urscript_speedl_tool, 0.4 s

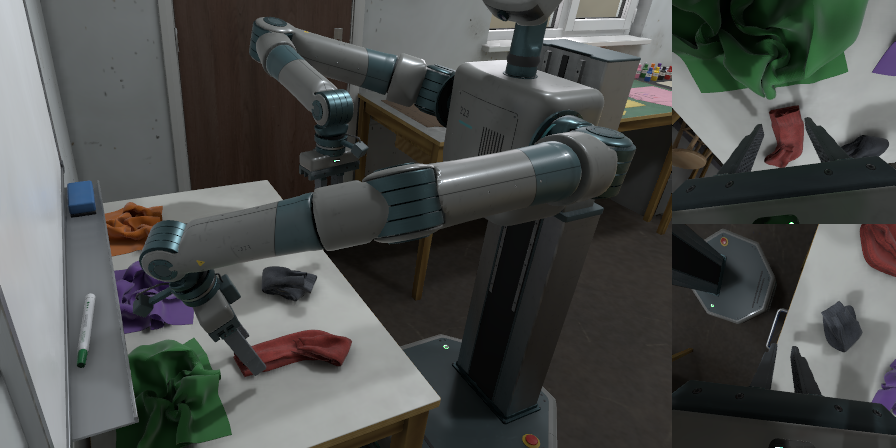R 9 577 1042, 0 100 -1, -81 0 -58, 26. L -122 649 683, 38 90 20, -46 0 89, 76. Base. Camera 1469, 2 49 87, 100 -5 0

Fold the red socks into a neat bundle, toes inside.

speedl(in_tool([0.000, 0.000, 0.000, 0.00, 0.00, 0.00]), a=5) # right
rq_move(204) # right
speedl(in_tool([0.005, 0.001, 0.014, 0.00, 0.00, 0.01]), a=5) # left
rq_move(103) # left
set_base([0.000, 0.000, 0.000])
